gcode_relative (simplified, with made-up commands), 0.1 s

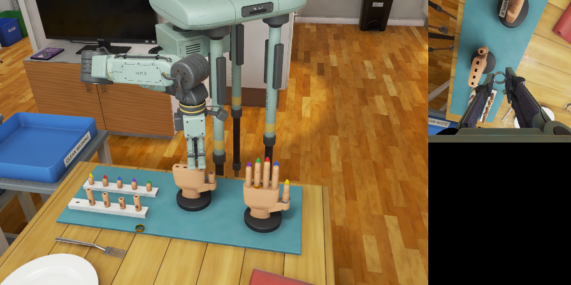R 355 492 1019, 1 0 -100, 35 94 0, 23. Base. Camera 683 1257 1622, -37 -74 -55, -88 47 -3

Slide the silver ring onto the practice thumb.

G91 G1 X-15.5 Y-2.7 Z12.5 A-0.3 B0.3 C0.7 S13.9
